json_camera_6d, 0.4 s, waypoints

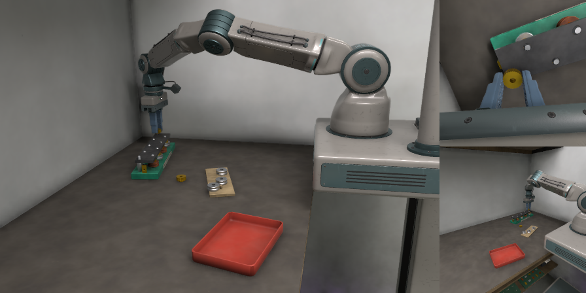R -219 -63 1433, 3 95 31, -31 31 -90, 26. Base. Camera 1252, -3 -95 -31
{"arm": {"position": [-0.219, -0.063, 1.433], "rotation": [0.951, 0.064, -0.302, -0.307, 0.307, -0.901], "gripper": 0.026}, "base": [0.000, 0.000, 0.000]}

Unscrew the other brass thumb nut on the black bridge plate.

{"arm": {"position": [-0.219, -0.063, 1.433], "rotation": [0.995, -0.062, 0.084, 0.099, 0.309, -0.946], "gripper": 0.000}, "base": [0.000, 0.000, 0.000]}
